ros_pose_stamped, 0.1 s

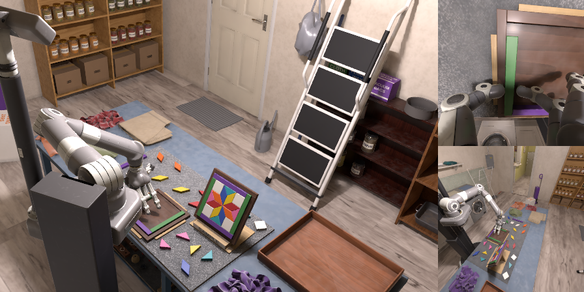R 492 122 56, -2 -5 -100, -44 -90 6, 21, tips 0 -24 158, 30 112 167, 0 21 160, -30 112 166. Base. Camera -834 -675 1435, 79 25 -57, 34 -94 6
pose: {position: {x: 0.4917, y: 0.1218, z: 0.0565}, orientation: {x: 0.974, y: -0.225, z: -0.004, w: 0.028}}
gripper: {position: 0.0211}
thumb: {thumb_x: 0.0000, thumb_y: -0.0239, thumb_z: 0.1580}
index: {index_x: 0.0303, index_y: 0.1123, index_z: 0.1665}
middle: {middle_x: 0.0000, middle_y: 0.0205, middle_z: 0.1604}
ring: {ring_x: -0.0303, ring_y: 0.1121, ring_z: 0.1662}
base: {forward: 0.0000, left: 0.0000, turn_left: 0.000}

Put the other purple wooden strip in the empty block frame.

pose: {position: {x: 0.4914, y: 0.1221, z: 0.0662}, orientation: {x: 0.974, y: -0.224, z: -0.005, w: 0.028}}
gripper: {position: 0.0298}
thumb: {thumb_x: 0.0000, thumb_y: -0.0278, thumb_z: 0.1580}
index: {index_x: 0.0303, index_y: 0.1218, index_z: 0.1592}
middle: {middle_x: 0.0000, middle_y: 0.0258, middle_z: 0.1604}
ring: {ring_x: -0.0303, ring_y: 0.1213, ring_z: 0.1595}
